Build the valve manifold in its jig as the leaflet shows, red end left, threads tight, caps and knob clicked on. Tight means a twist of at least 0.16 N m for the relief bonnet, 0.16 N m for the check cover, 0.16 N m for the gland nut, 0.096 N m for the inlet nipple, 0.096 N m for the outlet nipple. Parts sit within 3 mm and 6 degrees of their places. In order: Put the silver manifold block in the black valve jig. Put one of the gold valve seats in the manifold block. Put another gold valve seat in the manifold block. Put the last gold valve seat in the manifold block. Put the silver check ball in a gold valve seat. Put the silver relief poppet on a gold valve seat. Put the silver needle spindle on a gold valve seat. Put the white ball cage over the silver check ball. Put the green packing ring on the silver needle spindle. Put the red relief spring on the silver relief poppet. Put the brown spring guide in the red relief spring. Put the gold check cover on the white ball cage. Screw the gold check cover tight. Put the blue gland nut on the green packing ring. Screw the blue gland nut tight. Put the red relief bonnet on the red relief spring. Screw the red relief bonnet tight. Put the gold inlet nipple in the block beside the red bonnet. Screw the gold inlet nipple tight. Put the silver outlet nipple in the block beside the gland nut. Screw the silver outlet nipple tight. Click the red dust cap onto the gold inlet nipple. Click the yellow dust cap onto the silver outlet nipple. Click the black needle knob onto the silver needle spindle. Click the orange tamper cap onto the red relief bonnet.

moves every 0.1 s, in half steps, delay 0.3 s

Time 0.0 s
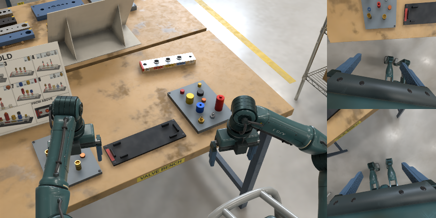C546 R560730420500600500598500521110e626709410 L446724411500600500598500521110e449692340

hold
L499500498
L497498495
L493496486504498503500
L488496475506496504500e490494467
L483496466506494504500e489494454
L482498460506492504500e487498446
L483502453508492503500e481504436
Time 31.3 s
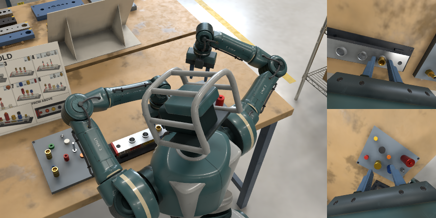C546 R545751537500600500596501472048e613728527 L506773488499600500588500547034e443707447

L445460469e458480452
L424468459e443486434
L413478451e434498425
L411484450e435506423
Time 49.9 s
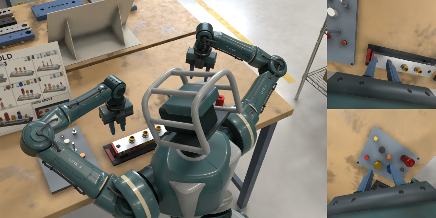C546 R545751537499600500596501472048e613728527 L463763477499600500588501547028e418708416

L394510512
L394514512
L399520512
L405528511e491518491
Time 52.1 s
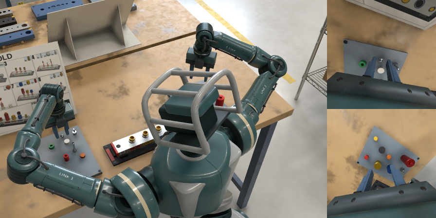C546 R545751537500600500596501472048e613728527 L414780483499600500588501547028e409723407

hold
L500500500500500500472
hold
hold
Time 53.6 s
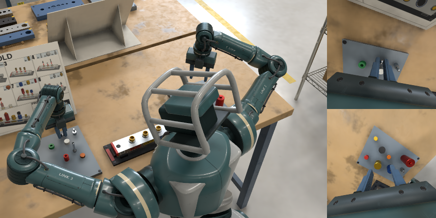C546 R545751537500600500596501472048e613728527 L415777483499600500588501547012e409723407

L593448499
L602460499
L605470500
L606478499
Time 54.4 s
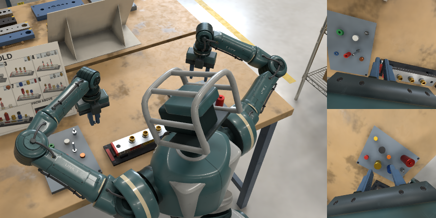C546 R545751537500600500596501472048e613728527 L453759482498600500588502547012e417709416

L606510499e543482550
L602514499e545484549
L589520499e541488547
L572526500
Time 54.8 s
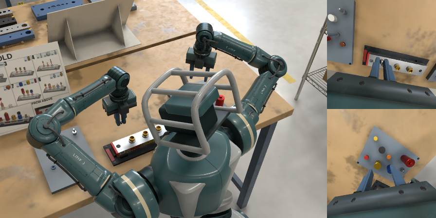C546 R546752537500600500596501472048e613728527 L477760482498600500588501547012e426703426

L547530499
L524528499
L509520500
L503510501
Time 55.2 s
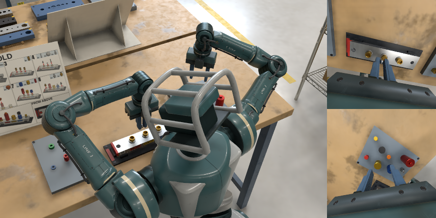C546 R546751537500600500596501472048e613728527 L492765481498600500588501547012e434702435

hold
hold
hold
hold
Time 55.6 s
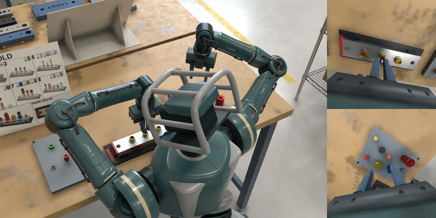C546 R545751537500600500596501472048e613728527 L494768481499600500589501547012e434703436

hold
L500504500
L498508501
L498514501
L500516500
L500514500
L500508500
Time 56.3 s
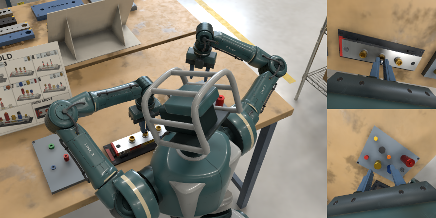C546 R545751537500600500596501472048e613728527 L493770482499600500588501547012e434704437

hold
hold
L500500500500500500516
hold
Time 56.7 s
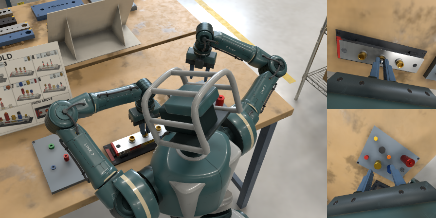C546 R545751537500600500596501472048e613728527 L493772482499600500589501547012e433704437

hold
hold
hold
hold
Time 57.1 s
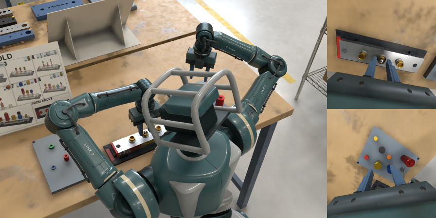C546 R545751537500600500596501472048e613728527 L493772482499600500589501547028e433704437

L500494500
L497486499
L483472502
L463460503
L436460505
L411470506e463502452
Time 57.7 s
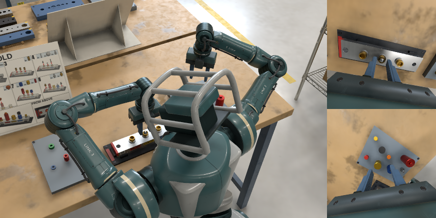C546 R546751537499600500596501472048e613728527 L492768482499600501589501546028e433704436

L399482508
L394488508
L394494508
L394500508
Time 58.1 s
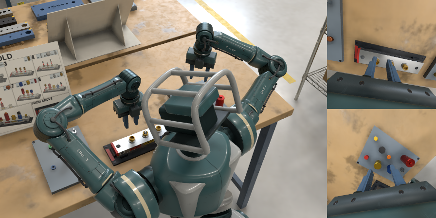C546 R546751537499600500596501472048e613728527 L472761483499600500588501547028e425704426

L394506508
L394510508e478518469
L397516508
L403520508
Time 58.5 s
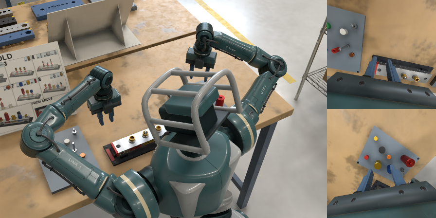C546 R545751537499600500596501472048e613728527 L449762485499600500588501547028e417710417

L419530507
L434534506
L460534504
L480528501
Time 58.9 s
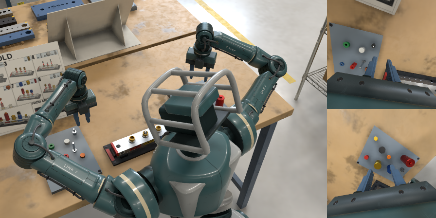C546 R545751537499600501596501472048e613728527 L431766486499600500588501547028e413715413

L491518500
L498510501
hold
hold
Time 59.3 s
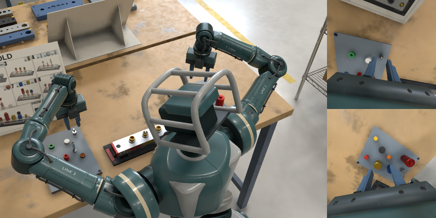C546 R545751537499600500596501472048e613728527 L425772487499600500588501547028e412719412

hold
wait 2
L500504500
L500508500
L500520500
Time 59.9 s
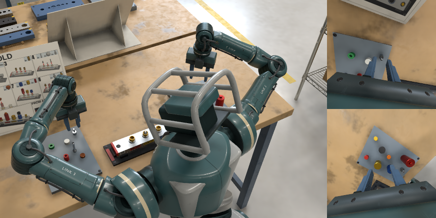C546 R545751537500600500596501472048e613728527 L425772487499600500588501547028e412719413

L500528500e498506501
L499528498e498504501
L500522500
L500516500
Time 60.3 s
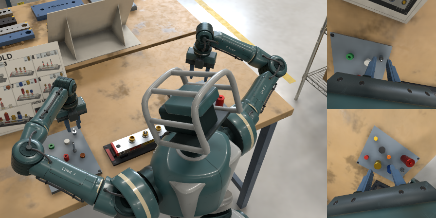C546 R545751537500600500596501472048e613728527 L425776487499600500588501547028e412720413

L500510500
hold
hold
L500500500500500500472
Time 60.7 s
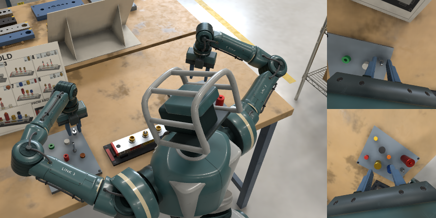C546 R545751537500600500596501472048e613728527 L425780487499600500588501547028e411721413

hold
hold
hold
hold
hold
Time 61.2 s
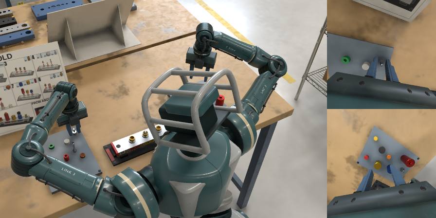C546 R545751537500600500596501472048e613728527 L425780487499600500588501547014e411721413

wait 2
L500494500
L502484499
L513464498
L529446495
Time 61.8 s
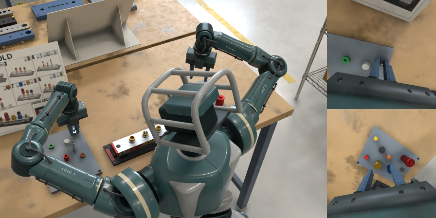C546 R545751537500600500596501472048e613728527 L425779487499600500588501547012e411721413

L555438489
L576440482
L593450481e519460506
L601462479e521462512
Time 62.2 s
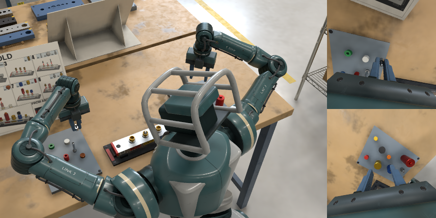C546 R545751537500600500596501472048e613728527 L432769486499600500588501547012e413717412

L605472477e522468518
L605480477e524470522
L606490479e528472529
L603498478e529474532
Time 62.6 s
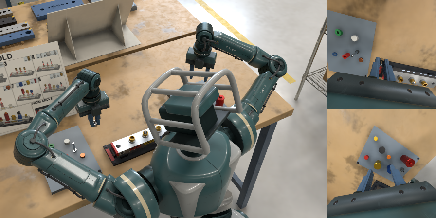C546 R546752537500600500596501472048e613728527 L453760481498600500588502547012e417709415

L590508480e527480531
L573518484e524488531
L547524492
L527524496
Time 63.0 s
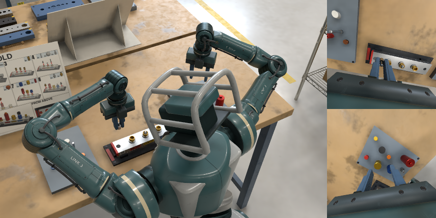C546 R546751537500600500596501472048e613728527 L474760476498600500588502547012e423703421

L510520497
L502512499
hold
hold
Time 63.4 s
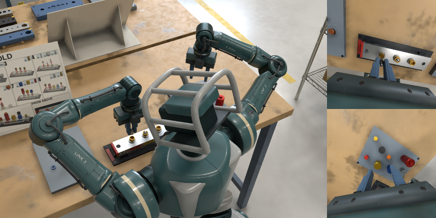C546 R545751537500600500596501472048e613728527 L481765475499600500588501547012e425703425

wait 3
L500504500
L500512500
L500522500
L500528500
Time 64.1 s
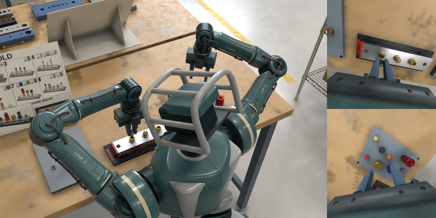C546 R545751537500600500596501472048e613728527 L481765475499600500588501547012e425703425

L500522500
L500512500
hold
hold
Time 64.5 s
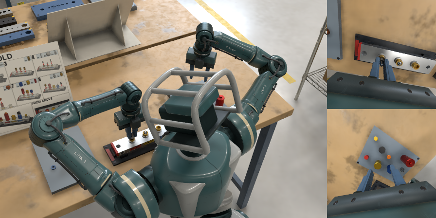C546 R545751537500600500596501472048e613728527 L481770475499600500588501547012e424705426

hold
L500500500500500500516
hold
hold
hold
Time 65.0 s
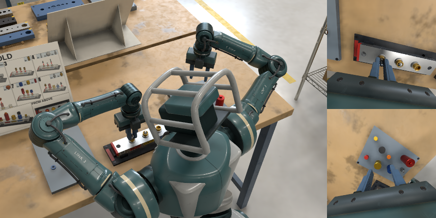C546 R545751537500600500596501472048e613728527 L481771475499600500589501547020e424706426

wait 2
L500494500
L500486500
L496466500
L486448498500500500496
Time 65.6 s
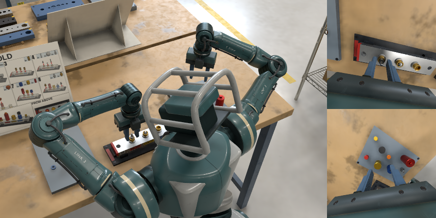C546 R545751537500600500596501472048e613728527 L481771475499600500589501547028e424706426

L454448492e485488456
L420460486e470502439
L403476483e463516434
L397488482e464524435
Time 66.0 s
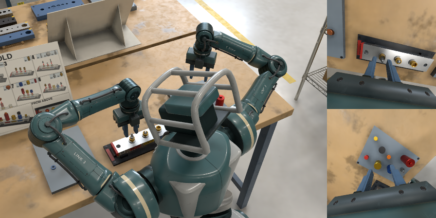C546 R546751537499600500596501472048e613728527 L479763475499600500589501546024e423703421

L395496483e467528438
L395504483e472528443
L400512483
L405518484
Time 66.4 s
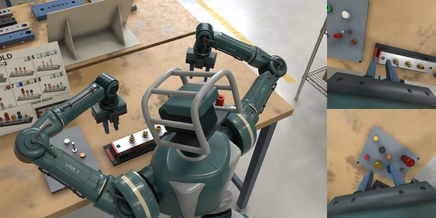C546 R546751537499600500596501472048e613728527 L458758471499600500588501547024e415708406

L418526487
L432530489
L458532492
L479528497
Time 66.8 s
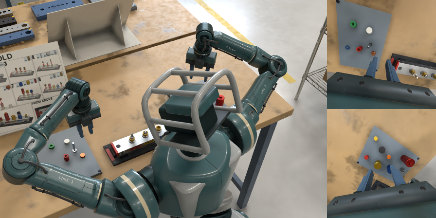C546 R545751537499600500596501472048e613728527 L436761468499600500588501547024e410715396

L493518499
L498508501
hold
hold
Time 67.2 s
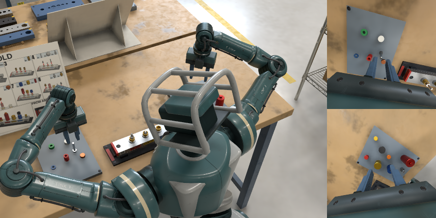C546 R545751537499600500596501472048e613728527 L428767466499600500588501547024e409719394

L500500500
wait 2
L502504499
L502510499
L500522500
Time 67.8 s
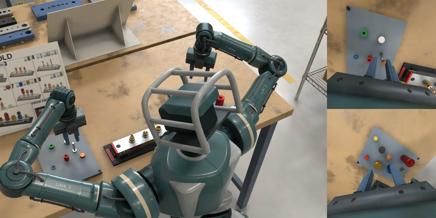C546 R545751537500600500596501472048e613728527 L428767466499600500588501547024e409719394

L500532500e498508501
L502534499e498508501
L500528500e498508501
L500518500e499506503
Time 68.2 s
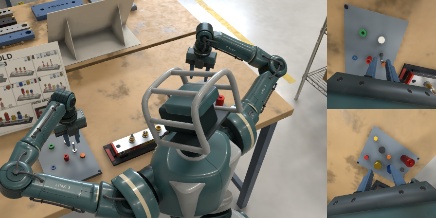C546 R545752537500600500596501472048e613728527 L428773466499600500588501547024e408720394

L500508500e500502500
hold
L500500500
L500500500500500500476
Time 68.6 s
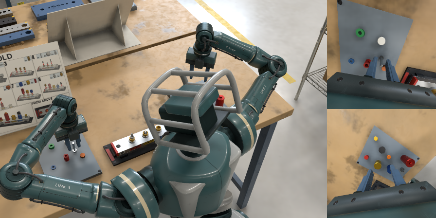C546 R545751537500600500596501472048e613728527 L428776466499600500588501547024e408721394

hold
hold
hold
hold
hold
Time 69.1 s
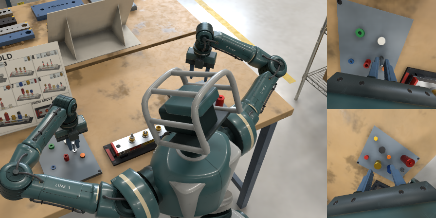C546 R545751537499600500596501472048e613728527 L428776466499600500588501547008e408721394

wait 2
L500494500
L503486501
L513466505
L529448508
L554442515
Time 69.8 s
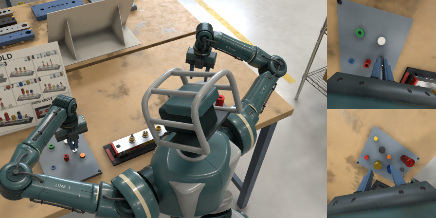C546 R545751537500600500596501472048e613728527 L428775466499600500588501547007e408721394

L576444523
L591454526e525456555
L596462528e532454560
L601470528e535462565
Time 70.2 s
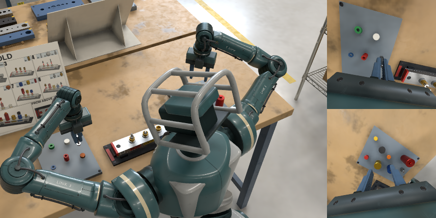C546 R545751537500600501596501472048e613728527 L437765469498600500588501547007e411715400

L602476530e540466567
L602482530e544466567
L605488531e550470569
L605492531e554474569
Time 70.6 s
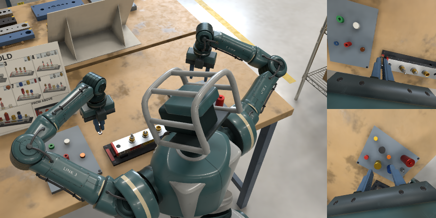C546 R545751537500600501596501472048e613728527 L458757475498600500588502547007e418706414

L605496531e561478568
L602500530e563482565
L598508527e566488561
L586516525e559496551
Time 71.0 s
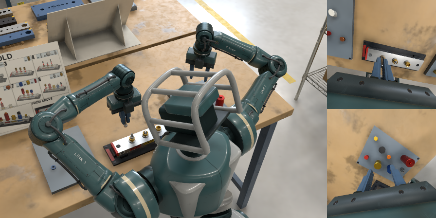C546 R545751537500600500596501472048e613728527 L484755482498600500588502547007e431699429

L571522521e548502543
L545524514e530504530
L523526506e515506517
L508518503
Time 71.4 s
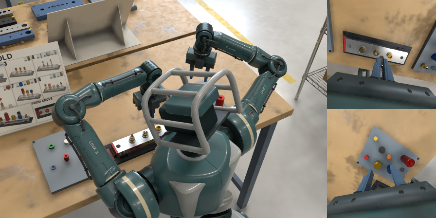C546 R546752537500600500596501472048e613728527 L501757487498600500588501547007e444698441

L503510501
hold
hold
hold
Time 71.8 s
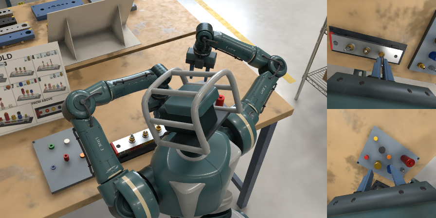C546 R546752537500600500596501472048e613728527 L506762488499600500588501547007e446699443

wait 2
L500506500
L500512500
L500522500
L500528500
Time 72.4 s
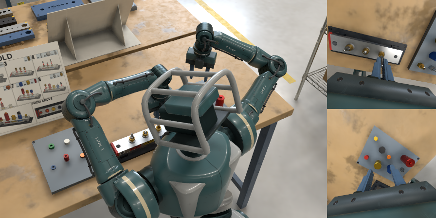C546 R545751537499600500596501472048e613728527 L506762488499600500588501547007e446699443

L500522500
L498512501
hold
hold
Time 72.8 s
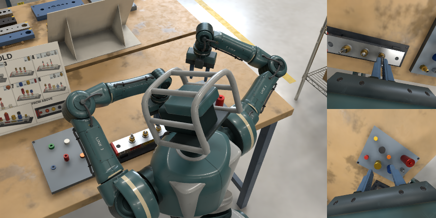C546 R545751537500600500596501472048e613728527 L506767488499600500589501547007e445701444

L500500500
hold
L500500500500500500517
hold
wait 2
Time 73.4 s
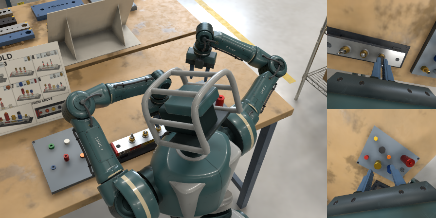C546 R545751537500600500596501472048e613728527 L506768488499600500588501547008e445702445

hold
hold
L500494500
L500484500
L497462499
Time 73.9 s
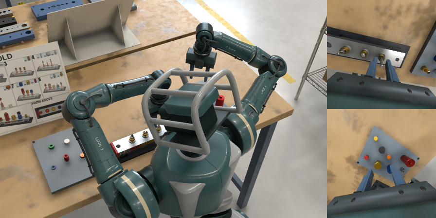C546 R545751537500600500596501472048e613728527 L506768488499600500589501547024e445702445

L487446497
L454448494
L419460489500500500510e449492451
L397476486e438502442
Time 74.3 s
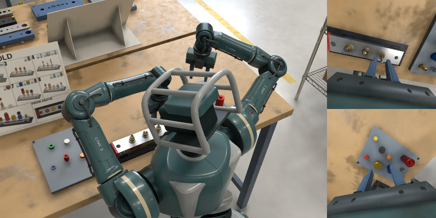C546 R546751537499600500596501472048e613728527 L505760488499600500588501547024e444699442

L392490484e436512442
L391500483498500501500e439520443
L392504484e445522443
L392508484e450526444
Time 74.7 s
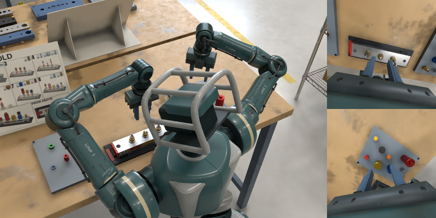C546 R545751537499600500596501472048e613728527 L481754485499600500588501547034e432700431

L392512484e455526444
L392516484
L395520485
L395524485
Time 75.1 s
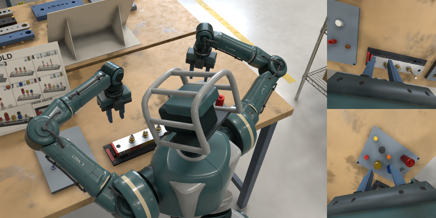C546 R545751537499600500596501472048e613728527 L461756482499600500588501547034e420705418

L396530484
L402538486e478528460
L409544487
L426550490
